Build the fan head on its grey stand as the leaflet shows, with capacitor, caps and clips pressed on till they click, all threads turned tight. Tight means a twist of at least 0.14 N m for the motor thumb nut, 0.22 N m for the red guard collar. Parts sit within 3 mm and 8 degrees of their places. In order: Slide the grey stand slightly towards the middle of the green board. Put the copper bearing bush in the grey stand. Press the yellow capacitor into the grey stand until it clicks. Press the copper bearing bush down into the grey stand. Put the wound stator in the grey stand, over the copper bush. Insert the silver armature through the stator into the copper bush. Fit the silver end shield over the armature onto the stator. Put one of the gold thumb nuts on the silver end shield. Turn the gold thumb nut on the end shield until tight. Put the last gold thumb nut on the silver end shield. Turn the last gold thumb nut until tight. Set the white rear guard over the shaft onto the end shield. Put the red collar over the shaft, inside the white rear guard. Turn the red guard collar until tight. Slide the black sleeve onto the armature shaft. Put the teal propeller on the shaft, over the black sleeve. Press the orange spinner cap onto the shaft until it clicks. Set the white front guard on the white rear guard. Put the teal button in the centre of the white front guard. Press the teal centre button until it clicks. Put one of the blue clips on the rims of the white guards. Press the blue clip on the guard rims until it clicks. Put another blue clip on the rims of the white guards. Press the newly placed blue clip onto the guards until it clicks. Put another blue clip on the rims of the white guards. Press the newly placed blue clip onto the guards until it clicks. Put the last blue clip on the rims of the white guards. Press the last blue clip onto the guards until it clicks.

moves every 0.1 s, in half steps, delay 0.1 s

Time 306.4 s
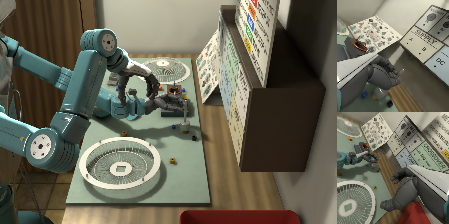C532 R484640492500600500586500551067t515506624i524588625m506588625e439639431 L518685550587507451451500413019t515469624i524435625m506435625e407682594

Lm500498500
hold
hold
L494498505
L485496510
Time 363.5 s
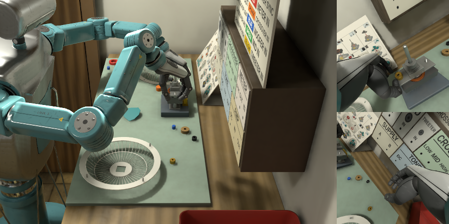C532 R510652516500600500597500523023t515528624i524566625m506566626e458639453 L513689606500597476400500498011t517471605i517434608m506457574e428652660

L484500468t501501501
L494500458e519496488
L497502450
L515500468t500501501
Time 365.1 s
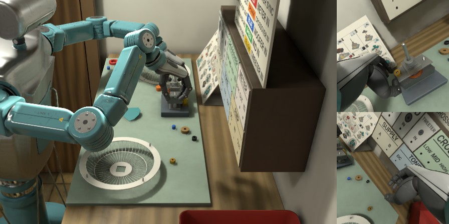C532 R510652516500600500597500523023t515528624i524566625m506566626e458639453 L512689606500597476400500498011t517472606i517434608m506457574e429652660

L492500502
L487500500
L486500485
L490500467
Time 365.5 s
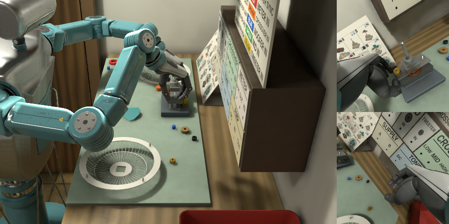C532 R510652516500600500597500523023t515528624i524566625m506566626e458639453 L510689605500597476400500498012t517472606i517434608m506457574e428651660

L494500458
L497502450
L514502466
L532500493e524496481
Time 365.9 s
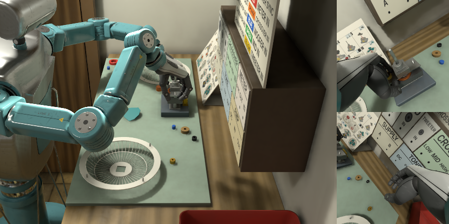C532 R510652516500600500597500523023t515528624i524566625m506566626e458639453 L511689597500597476400499497012t517472606i517434608m506457574e432653657

L531500518
L523500533
L519504546t498495497
L507504544
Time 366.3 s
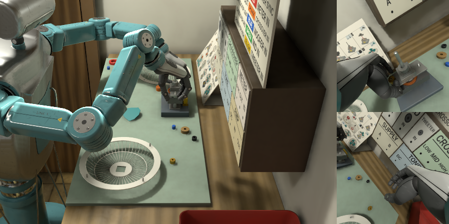C532 R510652516500600500597500523023t515528624i524566625m506566626e458639453 L515688602500597475400499498015t521475608i517434608m506457574e432652657

L486502534
L469502509t497495497
L469500484t499499499
L483498466
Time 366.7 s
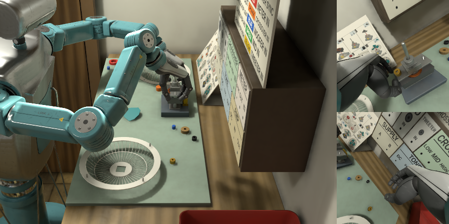C532 R510652516500600500597500523023t515528624i524566625m506566626e458639453 L510689605500597476400500497011t517471605i517434608m506457574e428651660

L494500458t501501501
L497502450
L512502467
L532500493i501504499
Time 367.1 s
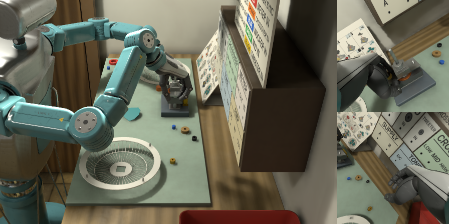C532 R510652516500600500597500523023t515528624i524566625m506566626e458639453 L511689597500597476400500497012t518472606i517434608m506457574e432652657

L533500517i500501500
L523500533e496492505
L519504546t498494497
L513502552t495492495i500499500
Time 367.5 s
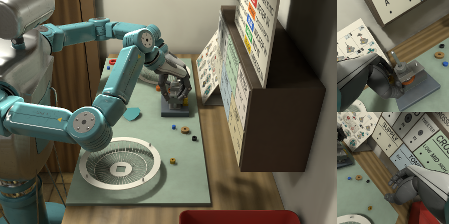C532 R510652516500600500597500523023t515528624i524566625m506566626e458639453 L515688602500597476400499498015t520476609i517435608m506457574e432651657

L486502530t497495497
L468498507t498495497
L469500482t500499500
L483500466t500501501
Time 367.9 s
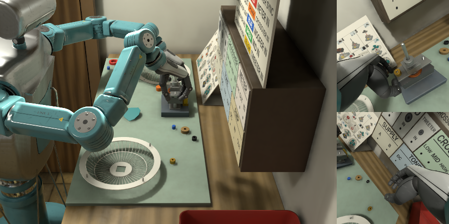C532 R510652516500600500597500523023t515528624i524566625m506566626e458639453 L510688605500597476400500498010t517471605i517434608m506457574e428651660

L494502458
L497502450
L512502467i501506499
L532500493
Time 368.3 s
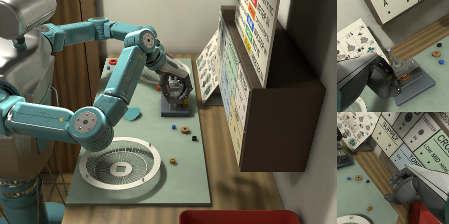C532 R510652516500600500597500523023t515528624i524566625m506566626e458639453 L511689597500597476400499497012t517472607i517434608m506457574e432652657

L533500517
L522500534
L516502546t499493497
L504504543t500497498i500499500
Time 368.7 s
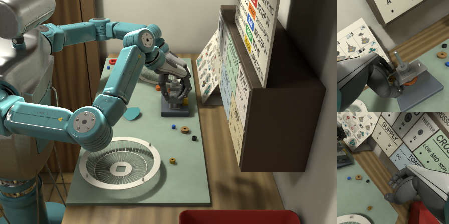C532 R510652516500600500597500523023t515528624i524566625m506566626e458639453 L515689602500597476400499498015t519476608i518435608m506457574e432652657

L484500531t499495498e475490522
L468500507t499495498
L469500482t500499500
L483498466
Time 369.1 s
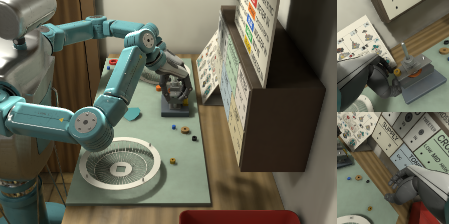C532 R510652516500600500597500523023t515528624i524566625m506566626e458639453 L510689605500597476400500497011t517471606i517433608m506457574e428651661

L494500458
L495502451t500501500i501504499
L504502469i501507498
L519500493
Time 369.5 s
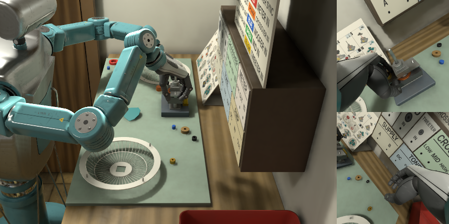C532 R510652516500600500597500523023t515528624i524566625m506566626e458639453 L510689597500597476400499497012t518472606i517434608m506457574e431652658

L519500502
hold
Li500499500
Lt500497499
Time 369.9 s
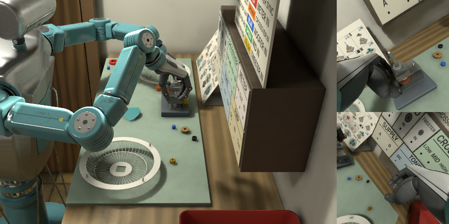C532 R510652516500600500597500523023t515528624i524566625m506566626e458639453 L512689598500597476400499498013t517474607i518435607m506457574e433652657

L504500500
L511500499t500497499
L518500500
L521502514t500496498
L519504533t500494497i500499501
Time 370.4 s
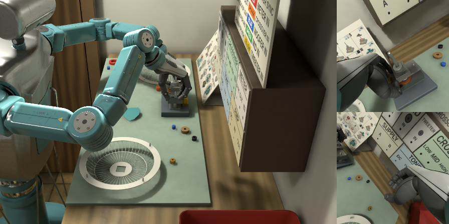C532 R510651516500600500597500523023t515528624i524566625m506566626e458639453 L513688598500597476400499498015t518476609i518435607m506457574e433652656

L516504546
L507504544t499496498
L486500534t497495498
L469500509t498495498
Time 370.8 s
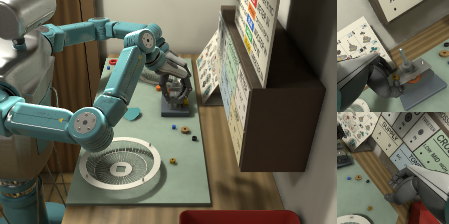C532 R510652516500600500597500523023t515528624i524566625m506566626e458640453 L514688606500597476400500498012t518473607i518434608m506457574e430652659

L470500481t499500500
L483500466t500502501e505496497
L493502456
L495504451i501504498
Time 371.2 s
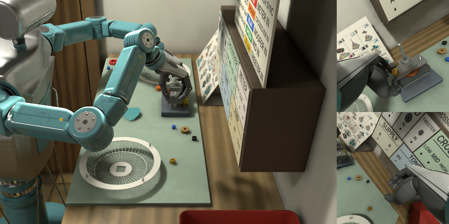C532 R510652516500600500597500523023t515528624i524566625m506566626e458640453 L510688603501597476400500497014t517472606i517429609m506457574e429651659

L511502468i501507498
L530500494
L531500516
L519500533
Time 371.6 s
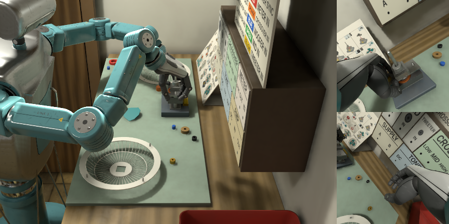C532 R510652516500600500597500523023t515528624i524566625m506566626e458639453 L513689598500597476400499498016t517476608i518435607m506457574e433652656

L512500546t500494498
L501502542i500499500
L488498529
L472500507t499498499
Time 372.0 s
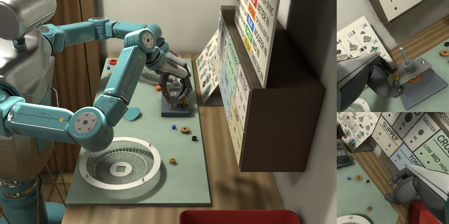C532 R510652516500600500597500523023t515528624i524566625m506566626e458640453 L514689606500597476400500498012t518473607i518435608m506457574e429652659

L475500481
L485500467t500501500
L494502458t500501500
L496502453e521498485
